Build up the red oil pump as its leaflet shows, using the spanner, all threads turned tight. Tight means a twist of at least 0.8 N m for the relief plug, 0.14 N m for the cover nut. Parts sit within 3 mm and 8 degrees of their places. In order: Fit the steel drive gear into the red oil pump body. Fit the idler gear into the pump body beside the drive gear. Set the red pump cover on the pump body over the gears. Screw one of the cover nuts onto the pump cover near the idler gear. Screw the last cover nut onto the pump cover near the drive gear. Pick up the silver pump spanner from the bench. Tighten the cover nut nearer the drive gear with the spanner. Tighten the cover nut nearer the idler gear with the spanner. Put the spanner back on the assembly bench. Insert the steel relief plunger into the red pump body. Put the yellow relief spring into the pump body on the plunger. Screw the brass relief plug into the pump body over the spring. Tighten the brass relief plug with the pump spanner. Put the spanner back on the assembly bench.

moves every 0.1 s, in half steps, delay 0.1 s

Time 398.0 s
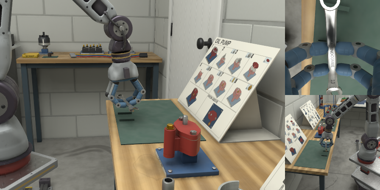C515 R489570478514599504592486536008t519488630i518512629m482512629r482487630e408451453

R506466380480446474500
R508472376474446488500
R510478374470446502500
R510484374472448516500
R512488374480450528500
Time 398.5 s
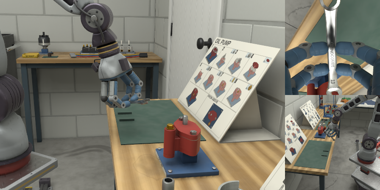C515 R491561442528596499556485582008t519488630i518512629m482512629r482487630e395451450

R514492374488454536500
R512500384496462534500
R510506400500472528500
R508510426502484518500
R506512450500492508500
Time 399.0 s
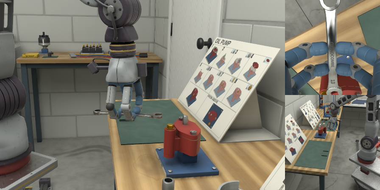C515 R493560412502600500525499597008t519488630i518512629m482512629r482487630e415452443

R502508474i500491496r500512493
hold
hold
hold
R504500502500502500500
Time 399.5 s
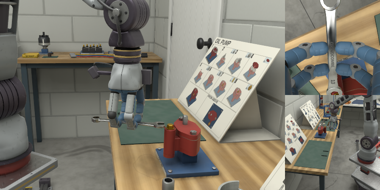C515 R493562408500600500523500597008t519488629i518512630m482512629r482487630e417453442

R508500502
R510502504500502500500
R510502504500502500500
R512502504500502500500
R512500502
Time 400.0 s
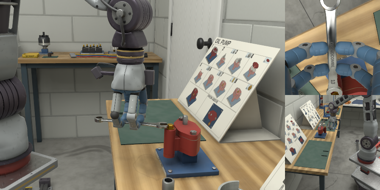C515 R495562408500600500525500597008t519488629i518512630m482512629r482487630e419453441

R512500502
R510500500
R510500500
hold
hold
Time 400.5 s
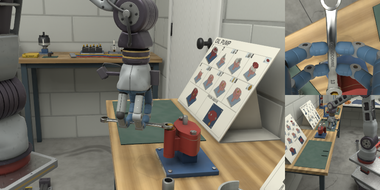C515 R498562409500600500526500597008t519488629i518512630m482512629r482487630e421454441

Rt500505497
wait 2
R502498504500506500500
R504498508500512500500
R504500510500516500500
R504500510500516500500
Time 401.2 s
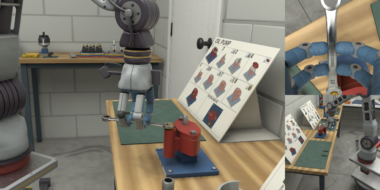C515 R499562409500600500530500595008t519488629i518512630m482512629r482487630e421454441

R504500510500516500500
R504500510500516500500
R504500512500516500500
R506500512500516500500
R506500512500516500500
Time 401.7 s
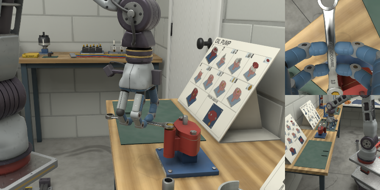C515 R499562412500600500544500590008t519487630i518511630m482512629r482487630e422454441

R506500512500516500500
R506500512500516500500
R508500512500516500500
R508498514500516500500i500494497
R508498514500516500500
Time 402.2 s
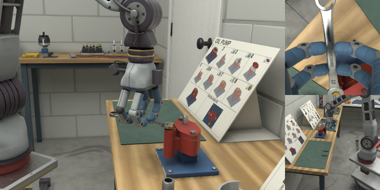C515 R501562414500600500558500581008t519485630i518510629m482512629r482487630e422454442

R508500512500516500500
R508500512500514500500
R508500510
R506500508500504500500
hold
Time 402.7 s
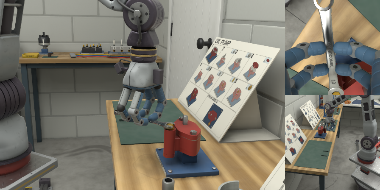C515 R502562416500600500566500575008t519485630i518509629m482511629r482487630e423454442

hold
R500500500500492500500
R496500496500484500500
R490498496500480500500
R484498496500482500500
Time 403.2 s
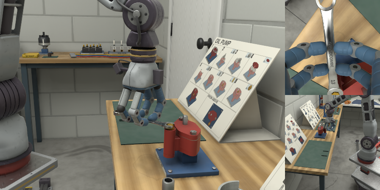C515 R501562415500600500562500579008t519486630i518510630m482511629r482487630e423454442

R476500500500488500500
R474496508498496500500
R480486524498504498500
R488476544498510492500
R488482572498518482500
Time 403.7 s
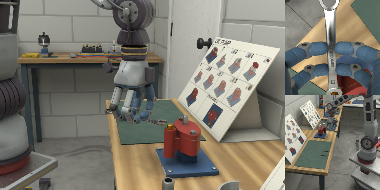C515 R496560418501600500557500582008t519487630i518511630m482512629r482487630e414452445

R486496598500526472500
R484508614506534466500
R482514620512538464500
R482520620518540474500
R484526618524540490500
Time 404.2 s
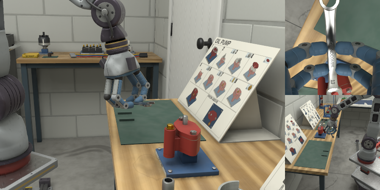C515 R493561446528596499575479563008t519487630i518511630m482512629r482487630e394451450

R488532618524540506500
R490536618520540518500
R492544616512538530500i501492496
R492550608504536538500
R494556588498528534500
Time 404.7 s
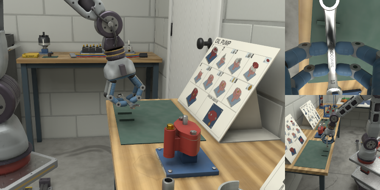C515 R490571478516599504595484527008t519487630i518511630m482512629r482487630e411452454

R496556566496520526500
R498548538498512516500
R500538516
R500528504
R500520502
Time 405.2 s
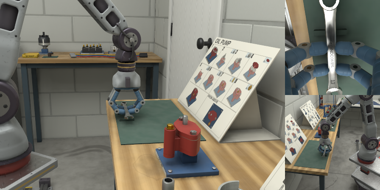C515 R489582490500600500599500514008t519487630i518511630m482512629r482487630e425455462

R500510500
hold
hold
hold
Rt500503499i500496498m500495498r500507497
Rt500501500i500499500m500499500r500501500
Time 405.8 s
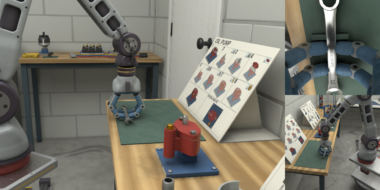C515 R488585490500600501599500515008t519487630i518511630m482512629r482487630e427456463

Rt500499500i500501500m500501500r500499500
hold
Rt500499499i500501499m500500499r500499499
Rt500499499m500501499
Rt500495500i500505500m500505500r500495500
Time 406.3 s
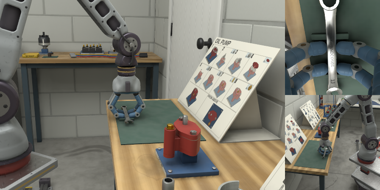C515 R489585490500600501599500515012t519485630i518513630m482514630r482485630e427456463

Rt500494500i500507500m500507500r500494500
Rt500496501i500506501m500505501r500495501
Rr500499501
R500492500t499499501i500502501m500502501r500499501
R500476500500498498500t499496500i500505500m500505500r500496500
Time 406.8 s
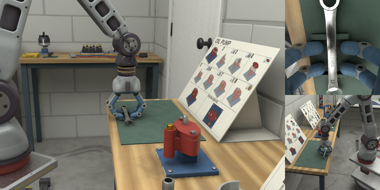C515 R489584490500600501599500515024t519480631i518520631m482520630r482480631e426455462

R498458500502488492500t500492501i500508500m500508500r500492500
R498444498506476482500t500490501i500511500m500511500r500489500
R494432498508464472500t500489504i500512504m500512504r500488504
R494426496508454466500t500489508i500512509m500512509r500488509
R492424496506454464500t500490511i500509511m500511512r500492511
